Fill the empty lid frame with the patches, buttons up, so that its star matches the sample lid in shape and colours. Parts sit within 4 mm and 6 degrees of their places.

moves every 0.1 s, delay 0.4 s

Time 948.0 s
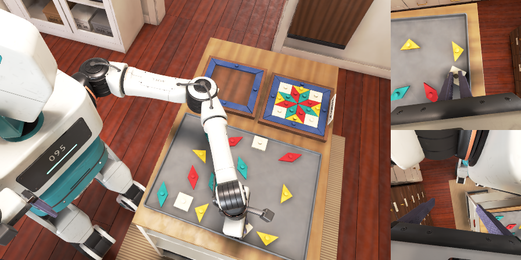C560 R408680281500600500556500583128e370634220 L543729299525597494476500403014e509665376

L500500500500500500504
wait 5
Re500500500 L500491500e500492501
L500482502
L501476511499499500500
L503475523500498500500
L504480537500496501500
L505486547500495501500
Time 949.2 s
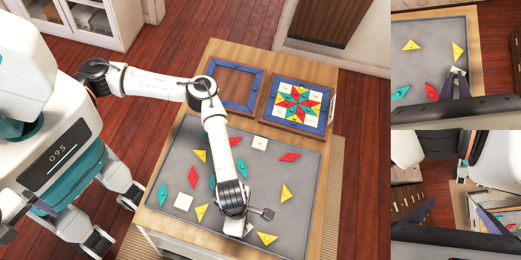C560 R408680281500600500556500583128e370634220 L543726299526596494476500403013e509663376

L506491551500495501500
L506493552501494501500
L506495552501494500500
L506496552501495500500
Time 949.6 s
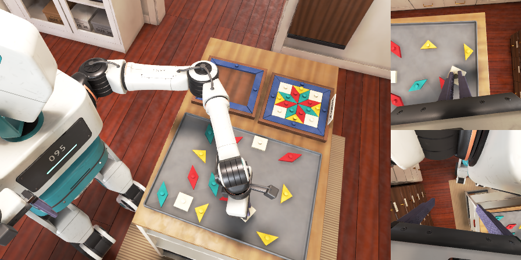C560 R408680281500600500556500583128e370634220 L544716311526596494480499402013e510659386

L506497552501495501500
L506497552500494501500
L506497552500494500500
L506498552501495500500
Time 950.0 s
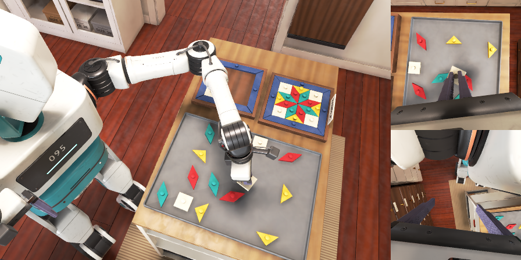C560 R408680281500600500556500583128e370634220 L547713334527596496489499401013e509658406

L507499552501495500500
L507500552501494501500
L506500552501494501500
L506499552500495500500
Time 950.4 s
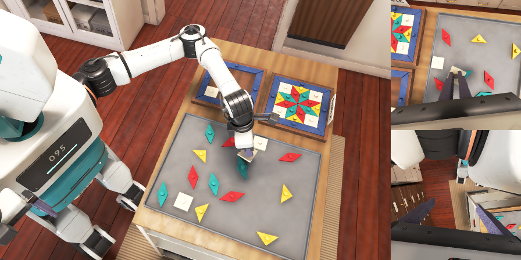C560 R408680281500600500556500583128e370634220 L550712358526596498497499400013e503660425

L506500552500495499500
L506501553501495500500
L507501552501495500500
L507501552500494500500
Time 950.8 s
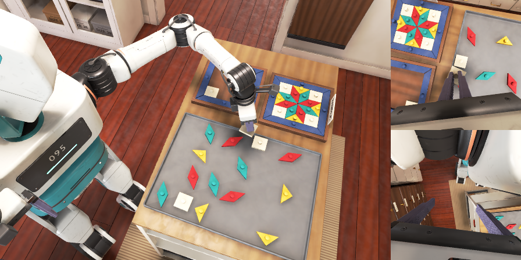C560 R408680281500600500556500583128e370634220 L552712381526597501505500400013e494661439

L506502552500494500500
L506503552500495500500
L506503552501495500500
L506504552501495499500
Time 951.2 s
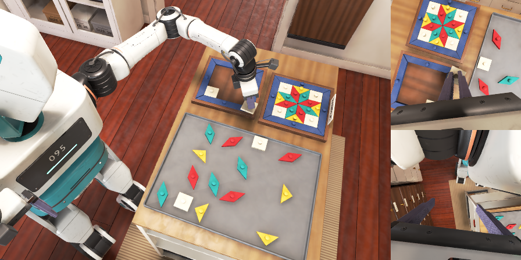C560 R408680281500600500556500583128e370634220 L555712405526597503513500401013e484663450

Re501500500 L507506551501496499500e488505508
L506508548500496500500
L505513536500497500500
L502517524
